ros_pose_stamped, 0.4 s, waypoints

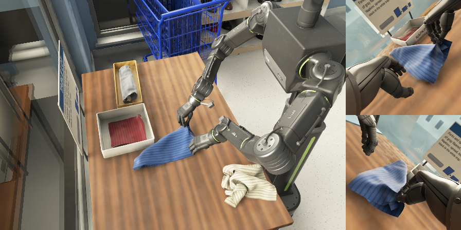R 475 -60 870, 11 15 -98, 93 32 15, 0, tips 12 30 106, 16 41 105, 2 40 106, -11 39 102, -23 40 91. L 441 92 883, 0 -14 -99, -98 18 -3, 42, tips 13 -12 104, 18 -67 105, 3 -67 105, -11 -67 102, -24 -68 92. Base. Camera 666 801 1906, -11 -67 -74, -98 19 -3
right_pose: {position: {x: 0.4751, y: -0.0604, z: 0.8697}, orientation: {x: 0.575, y: 0.813, z: 0.094, w: 0.002}}
right_gripper: {position: 0.0000}
right_thumb: {thumb_x: 0.0115, thumb_y: 0.0298, thumb_z: 0.1056}
right_index: {index_x: 0.0161, index_y: 0.0414, index_z: 0.1052}
right_middle: {middle_x: 0.0015, middle_y: 0.0404, middle_z: 0.1064}
right_ring: {ring_x: -0.0110, ring_y: 0.0387, ring_z: 0.1022}
right_little: {little_x: -0.0229, little_y: 0.0395, little_z: 0.0914}
left_pose: {position: {x: 0.4405, y: 0.0921, z: 0.8826}, orientation: {x: 0.636, y: -0.768, z: 0.056, w: 0.044}}
left_gripper: {position: 0.0424}
left_thumb: {thumb_x: 0.0127, thumb_y: -0.0118, thumb_z: 0.1041}
left_index: {index_x: 0.0180, index_y: -0.0668, index_z: 0.1051}
left_middle: {middle_x: 0.0033, middle_y: -0.0666, middle_z: 0.1055}
left_ring: {ring_x: -0.0107, ring_y: -0.0670, ring_z: 0.1021}
left_little: {little_x: -0.0236, little_y: -0.0684, little_z: 0.0919}
base: {forward: 0.0000, left: 0.0000, turn_left: 0.000}

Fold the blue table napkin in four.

right_pose: {position: {x: 0.4677, y: -0.0610, z: 0.9020}, orientation: {x: 0.575, y: 0.809, z: 0.121, w: 0.023}}
right_thumb: {thumb_x: 0.0155, thumb_y: 0.0558, thumb_z: 0.0946}
right_index: {index_x: 0.0164, index_y: 0.0279, index_z: 0.0991}
right_middle: {middle_x: 0.0038, middle_y: 0.0320, middle_z: 0.1017}
right_ring: {ring_x: -0.0110, ring_y: 0.0394, ring_z: 0.1022}
right_little: {little_x: -0.0228, little_y: 0.0395, little_z: 0.0914}
left_pose: {position: {x: 0.4405, y: 0.0921, z: 0.8826}, orientation: {x: 0.636, y: -0.768, z: 0.056, w: 0.043}}
left_gripper: {position: 0.0428}
left_thumb: {thumb_x: 0.0128, thumb_y: -0.0118, thumb_z: 0.1041}
left_index: {index_x: 0.0180, index_y: -0.0669, index_z: 0.1051}
left_ring: {ring_x: -0.0103, ring_y: -0.0668, ring_z: 0.1017}
left_little: {little_x: -0.0235, little_y: -0.0686, little_z: 0.0919}
base: {forward: 0.0001, left: 0.0000, turn_left: 0.000}
